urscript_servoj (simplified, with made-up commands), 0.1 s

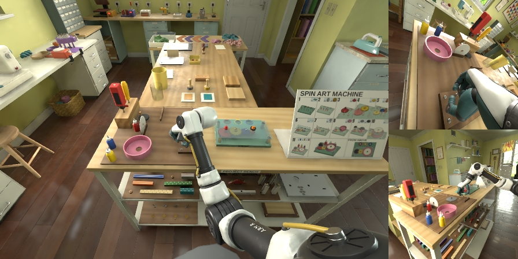R joints 29 0 96 17 -90 -24, 560 -177 58, 1 0 -100, 87 48 1, 6, tips 18 31 106, 19 60 106, 6 43 74, -10 40 65, -21 39 59. Torso joints 390. Base. Head -23 42. Camera 76 -35 617, 67 -29 -69, -39 -92 0
servoj([0.4983, -0.0009, 1.6837, 0.2978, -1.5690, -0.4150])
rq_move(239)
set_thumb([0.018, 0.031, 0.106])
set_index([0.019, 0.060, 0.106])
set_middle([0.006, 0.043, 0.074])
set_ring([-0.010, 0.040, 0.065])
set_little([-0.021, 0.039, 0.059])
set_torso([0.390])
set_base([0.000, 0.000, 0.0000])
set_head([-0.3989, 0.7396])

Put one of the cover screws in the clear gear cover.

servoj([0.4825, -0.0009, 1.6665, 0.2976, -1.5353, -0.4218])
rq_move(231)
set_thumb([0.018, 0.029, 0.107])
set_index([0.018, 0.064, 0.108])
set_middle([0.006, 0.044, 0.074])
set_little([-0.022, 0.039, 0.060])
set_base([0.000, 0.000, -0.0003])
